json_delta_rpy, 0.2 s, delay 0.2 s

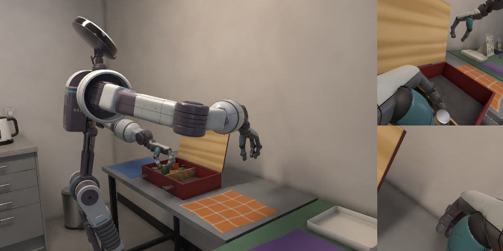R 664 -378 1043, -1 -1 -100, 98 22 -1, 45, tips 21 25 153, 30 90 155, 6 91 154. L 359 -4 944, -30 -69 -66, -91 41 -2, 23, tips 22 -35 153, 30 -78 155, 6 -79 154. Base. Camera -338 -1608 1493, 47 87 -18, 88 -48 -3

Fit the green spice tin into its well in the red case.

{"left": {"position": {"x": -0.3, "y": 0.4, "z": -0.4}, "grip": 0.07}}
